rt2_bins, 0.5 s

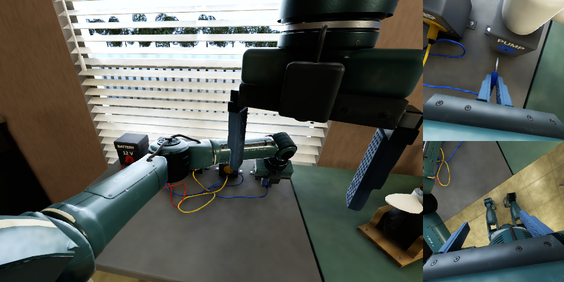R 284 49 370, 0 0 -100, 0 -100 0, 110. L 639 119 53, 31 15 -94, 42 -91 0, 13. Base. Camera 108 45 493, 77 44 -47, 50 -87 0

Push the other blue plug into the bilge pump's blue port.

0 128 128 128 128 128 128 0 139 127 126 127 128 114 254 128 128 128
